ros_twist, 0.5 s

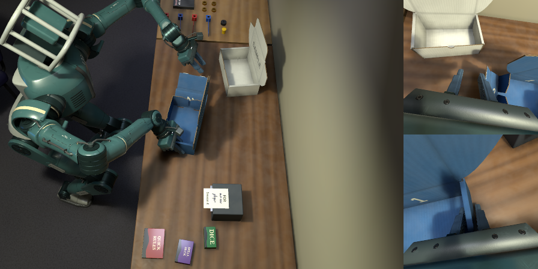R 544 -107 28, 56 -1 -83, -2 -100 0, 22. L 553 247 131, 62 -1 -78, -3 -100 0, 35. Base. Camera 679 -853 1374, -4 52 -85, 98 18 6

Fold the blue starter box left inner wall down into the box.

right_twist: {linear: {x: -0.004, y: 0.000, z: 0.003}, angular: {x: 0.00, y: 0.00, z: 0.00}}
right_gripper: {position: 0.022}
left_twist: {linear: {x: -0.002, y: -0.001, z: 0.001}, angular: {x: 0.00, y: 0.00, z: 0.00}}
left_gripper: {position: 0.035}
cmd_vel: {linear: {x: 0.000, y: 0.000}, angular: {z: 0.000}}
